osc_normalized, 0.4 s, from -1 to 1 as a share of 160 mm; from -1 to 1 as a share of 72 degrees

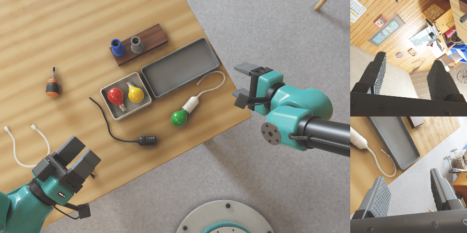R 637 -150 167, 71 35 -61, 70 -24 67, 62. L 594 251 277, 47 -87 -12, 62 43 -66, 64. Camera 490 86 964, 15 -6 -99, -36 -93 0

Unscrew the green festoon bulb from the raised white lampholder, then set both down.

[0.060, 0.176, -0.150, -0.180, 0.072, 0.247, -0.32, 0.014, -0.122, -0.050, 0.111, -0.252, -0.105, -0.36]
